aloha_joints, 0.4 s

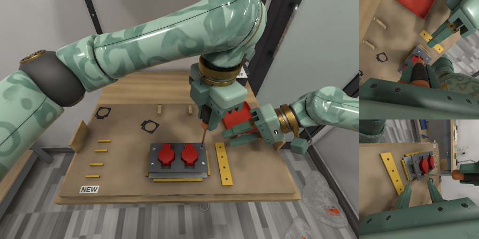R joints 80 67 -90 118 138 -49 38, 401 -142 122, -1 82 -57, -1 57 82, 42. L joints 93 -1 -73 93 138 -139 -96, 397 -66 208, 1 1 -100, -88 -47 -1, 30. Torso joints 319. Base. Head 0 50. Camera 151 0 500, 64 0 -77, 0 -100 0
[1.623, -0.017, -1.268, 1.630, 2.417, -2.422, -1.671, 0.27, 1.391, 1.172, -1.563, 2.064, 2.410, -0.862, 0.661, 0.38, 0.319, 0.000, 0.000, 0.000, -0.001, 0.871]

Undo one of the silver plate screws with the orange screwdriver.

[1.626, -0.012, -1.298, 1.626, 2.383, -2.365, -1.627, 0.00, 1.390, 1.171, -1.562, 2.062, 2.412, -0.863, 0.659, 0.38, 0.319, 0.000, 0.000, 0.000, -0.002, 0.871]
